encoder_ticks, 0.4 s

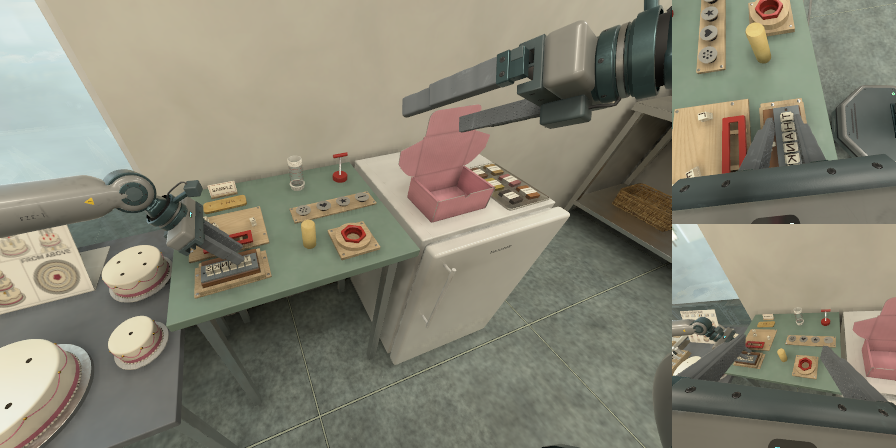R joints 75 61 -20 141 -92 88 66, 496 -239 432, 73 47 -50, 32 -88 -35, 128. L joints 95 47 -107 104 -74 48 -31, 619 146 75, 9 -51 -85, -98 -18 0, 33. Torso joints 696. Base. Camera 137 -16 578, 73 -13 -67, -18 -98 0
2905,2743,1815,3649,997,3044,2804,128,3129,2585,829,3232,1208,2595,1692,33,696,0,0,2048

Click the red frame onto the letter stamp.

2905,2743,1815,3649,997,3044,2804,128,3090,2536,879,3026,1296,2677,1521,56,696,0,0,2048
